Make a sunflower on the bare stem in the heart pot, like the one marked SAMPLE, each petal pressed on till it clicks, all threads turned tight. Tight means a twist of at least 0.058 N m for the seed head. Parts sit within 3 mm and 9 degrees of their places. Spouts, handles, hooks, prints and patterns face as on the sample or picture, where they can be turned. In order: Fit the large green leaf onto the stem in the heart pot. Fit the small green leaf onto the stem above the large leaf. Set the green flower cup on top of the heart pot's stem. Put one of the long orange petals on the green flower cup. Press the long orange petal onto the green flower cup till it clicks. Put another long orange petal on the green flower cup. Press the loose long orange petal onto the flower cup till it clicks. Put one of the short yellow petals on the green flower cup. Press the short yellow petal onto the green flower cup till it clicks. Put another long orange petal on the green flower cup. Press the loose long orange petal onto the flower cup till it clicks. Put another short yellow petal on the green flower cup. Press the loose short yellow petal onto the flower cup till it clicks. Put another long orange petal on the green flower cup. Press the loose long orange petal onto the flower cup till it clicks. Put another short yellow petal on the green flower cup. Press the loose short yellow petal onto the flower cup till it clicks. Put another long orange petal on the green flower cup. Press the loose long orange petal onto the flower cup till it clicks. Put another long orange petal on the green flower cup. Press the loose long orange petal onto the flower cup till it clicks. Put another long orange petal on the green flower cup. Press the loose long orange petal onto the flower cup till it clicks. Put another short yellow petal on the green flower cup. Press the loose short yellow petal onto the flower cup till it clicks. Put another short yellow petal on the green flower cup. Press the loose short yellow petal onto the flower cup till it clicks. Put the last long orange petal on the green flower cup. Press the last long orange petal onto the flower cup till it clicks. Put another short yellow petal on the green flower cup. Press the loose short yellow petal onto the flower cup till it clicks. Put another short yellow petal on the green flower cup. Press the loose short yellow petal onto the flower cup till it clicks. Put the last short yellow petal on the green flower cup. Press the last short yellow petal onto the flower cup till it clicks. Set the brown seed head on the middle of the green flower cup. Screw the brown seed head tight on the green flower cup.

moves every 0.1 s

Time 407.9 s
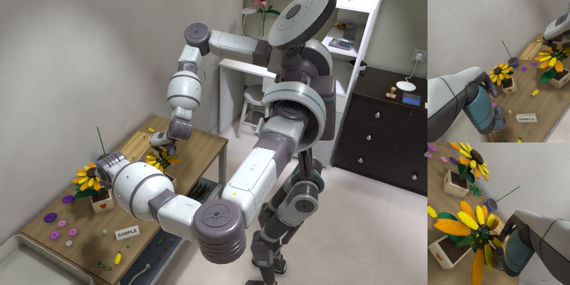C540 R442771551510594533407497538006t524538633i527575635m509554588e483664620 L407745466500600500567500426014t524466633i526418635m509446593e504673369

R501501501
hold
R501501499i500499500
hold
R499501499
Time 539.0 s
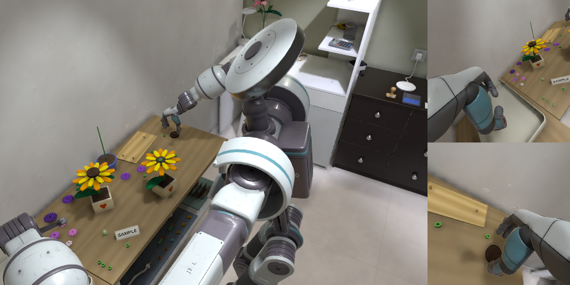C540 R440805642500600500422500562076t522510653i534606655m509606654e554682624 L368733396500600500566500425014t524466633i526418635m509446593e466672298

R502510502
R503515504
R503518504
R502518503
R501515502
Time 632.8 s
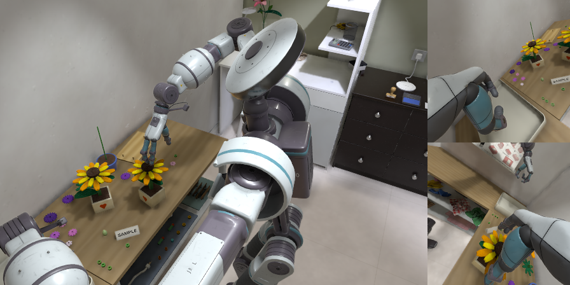C540 R440747526500600501449501414118t521489653i534627655m509627655e531658620 L368733396500600500566500425014t524466633i526418635m509446593e466672298

R500499500
hold
hold
Li500500501
Lt500503505i499495507m499500505
Lt500516516i499481517m499496525
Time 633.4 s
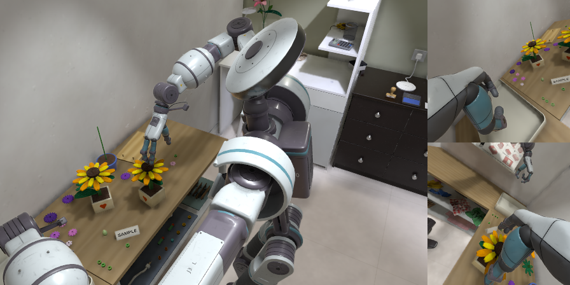C540 R441747526500600501449501414118t521489653i534627655m509627655e532657620 L368733396500600500566500425017t524468636i525414640m508446596e466671298

Lt499532520i501464518m497469551
Lt501540513i503464510m497441552
Lt499531504i506474501m499431534
Lt497517499m500453511
Lm501477501
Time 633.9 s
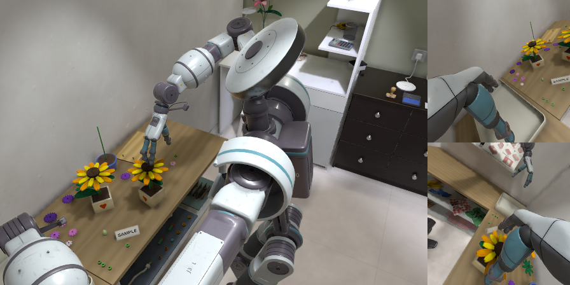C540 R441747526500600501449501414118t521489653i534627655m509627655e532657620 L368733396500600500566500425119t522512652i530371654m506374655e466671298

Lt498502499m500493499
hold
hold
B493503500
B481509500
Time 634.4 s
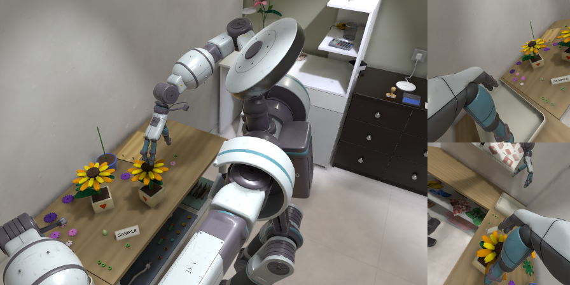C540 R441748525500600501449501414118t521489653i534627655m509627655e532657620 L369733395500600499566499425119t521514652i530371654m506370654e467671297

B468516500
B463519500
B466517500
B479510500
hold
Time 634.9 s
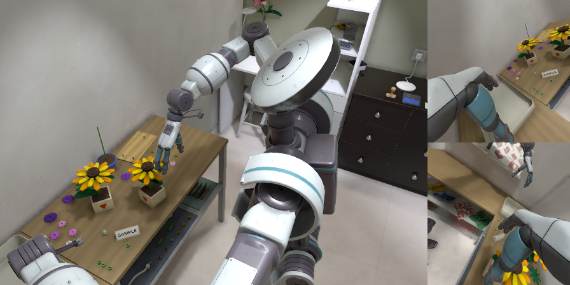C540 R456746510499600502449501414118t521489653i534627654m509627655e545657607 L384732380499600501567501425119t521514652i530371654m506370654e480671284

hold
hold
hold
hold
hold
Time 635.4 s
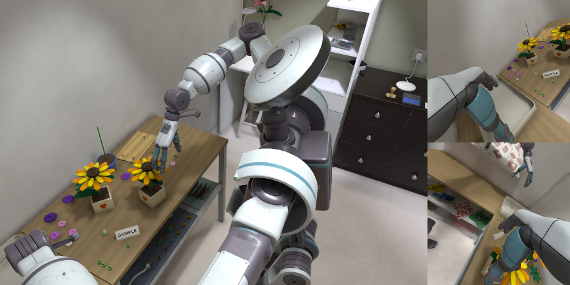C540 R454747513500600501449501414118t521489653i534627655m509627655e544657608 L381733383500600500566500425119t521514652i530371654m506370654e479671285

hold
hold
hold
hold
hold
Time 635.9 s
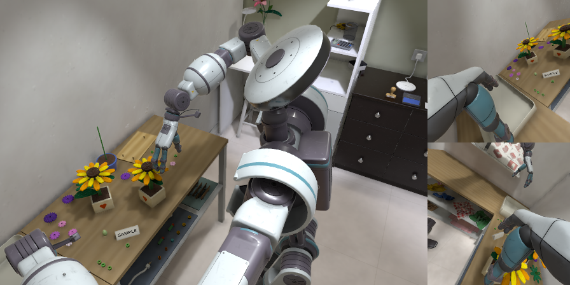C540 R453747513500600501449501414118t521489653i534627655m509627655e544657608 L381733384500600499566500425119t521514652i530371654m506370654e479671285

R502499498
hold
hold
L499501501
hold
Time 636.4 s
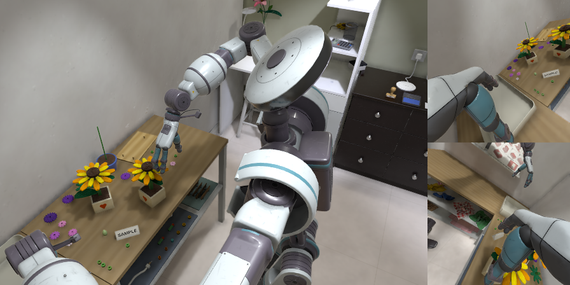C540 R453747513500600501449501414118t521489653i534627654m509627655e544657608 L381733383500600500566500425119t521514652i530371654m506370654e479671285

hold
hold
hold
hold
hold
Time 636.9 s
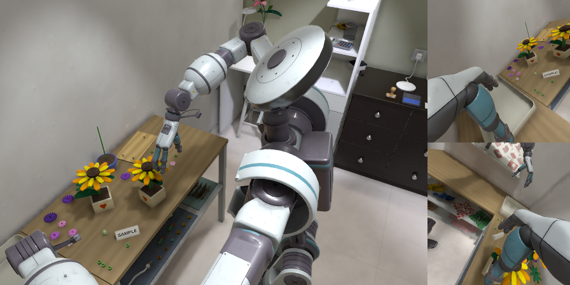C540 R454747513500600501449501414118t521489653i534627655m509627655e544657608 L381733383500600500566500425119t521514652i530371654m506370654e479671285

hold
hold
hold
R500500500
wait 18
R499500503500498500500t500503501 L501502504501500499500
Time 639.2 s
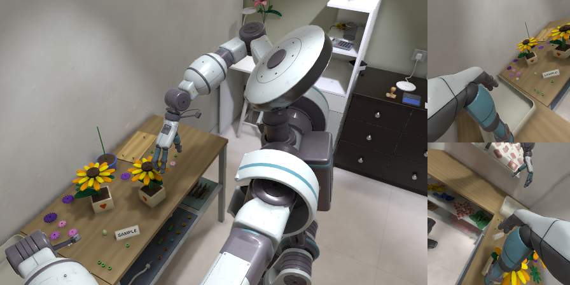C540 R454747513500600501449501414118t521489653i534627655m509627655e544657608 L381733383500600500566500425119t521514652i530371654m506370654e479671285

R497499507500495500500t500506501i500496500m500496500 L503504509
R493498514500491500500t500509501i500492500m500493500 L505508517503499497500
R490498519500488500500t500510500i500490500m500490500 L508511525505499496500
R489498523500486500500t500509500i500490500m500489500 L511515533506499494500
R488497524499485499500t500509499i500490500m500489500 L513518539507499493500
